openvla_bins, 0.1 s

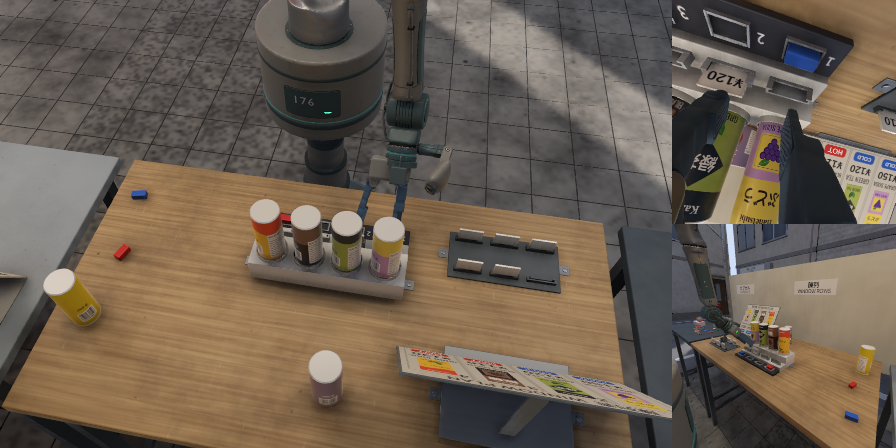R 116 10 1134, -12 97 22, 98 15 -11, 59. Base. Camera 1017, -1 -58 -81

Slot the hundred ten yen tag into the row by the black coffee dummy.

145 133 126 128 129 130 167 128 128 128
